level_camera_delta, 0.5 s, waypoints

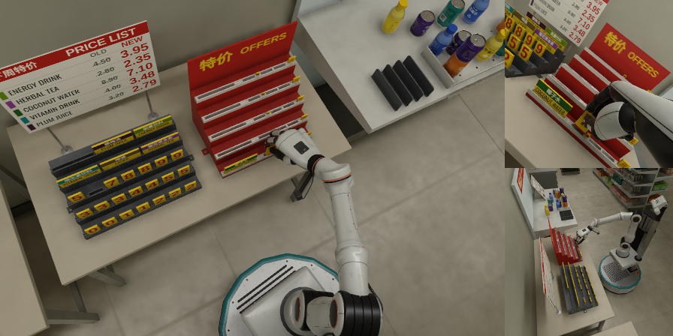R 200 1273 553, -22 93 29, -58 -37 72, 0, tips 26 76 169, 30 97 181, 5 90 183, -13 47 95, -28 47 89. Base. Camera 1353, 9 93 36, 100 -9 0

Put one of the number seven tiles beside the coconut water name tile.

R500507503504494502500t499510495i500494499m500494498r499500500l501500500 B500500500
